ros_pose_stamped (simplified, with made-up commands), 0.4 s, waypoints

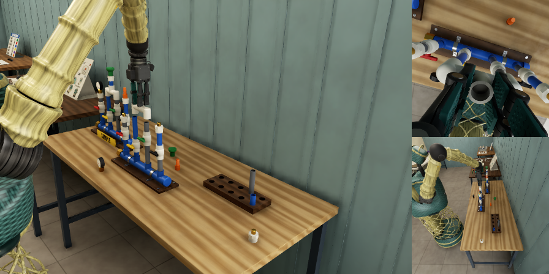R 677 -21 329, 1 0 -100, -17 -99 0, 25. Base. Camera -258 -1084 720, 74 57 -36, 62 -78 3
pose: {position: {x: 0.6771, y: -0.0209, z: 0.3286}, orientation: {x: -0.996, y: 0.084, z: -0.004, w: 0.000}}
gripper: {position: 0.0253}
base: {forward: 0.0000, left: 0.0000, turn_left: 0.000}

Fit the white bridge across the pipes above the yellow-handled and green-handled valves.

pose: {position: {x: 0.6718, y: -0.0196, z: 0.3103}, orientation: {x: -0.997, y: 0.083, z: -0.004, w: 0.000}}
gripper: {position: 0.0003}
base: {forward: 0.0001, left: 0.0000, turn_left: 0.000}
